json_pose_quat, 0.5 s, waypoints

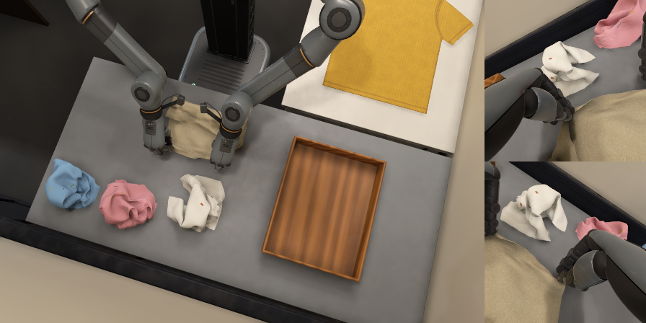R 587 37 49, -2 18 -98, 100 9 0, 0, tips 16 41 123, 24 53 126, 6 52 125, -13 51 121. L 580 191 48, 4 -20 -98, -99 -15 -1, 0, tips 15 -41 125, 24 -48 124, 6 -52 126, -13 -47 121. Base. Camera 787 349 1165, -19 -6 -98, -30 95 0
{"right": {"position": [0.587, 0.037, 0.049], "rotation": [0.065, -0.673, -0.734, -0.060], "gripper": 0.000, "thumb": [0.016, 0.041, 0.123], "index": [0.024, 0.053, 0.126], "middle": [0.006, 0.052, 0.125], "ring": [-0.013, 0.051, 0.121]}, "left": {"position": [0.580, 0.191, 0.048], "rotation": [0.066, 0.755, -0.647, 0.082], "gripper": 0.000, "thumb": [0.015, -0.041, 0.125], "index": [0.024, -0.048, 0.124], "middle": [0.006, -0.052, 0.126], "ring": [-0.013, -0.047, 0.121]}, "base": [0.000, 0.000, 0.000]}

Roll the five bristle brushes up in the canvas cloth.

{"right": {"position": [0.591, 0.037, 0.049], "rotation": [0.067, -0.675, -0.733, -0.056], "thumb": [0.017, 0.046, 0.122], "index": [0.024, 0.050, 0.125], "middle": [0.006, 0.051, 0.124]}, "left": {"position": [0.584, 0.191, 0.047], "rotation": [0.068, 0.750, -0.653, 0.075], "thumb": [0.020, -0.074, 0.111], "index": [0.023, -0.035, 0.117], "middle": [0.006, -0.040, 0.120]}}
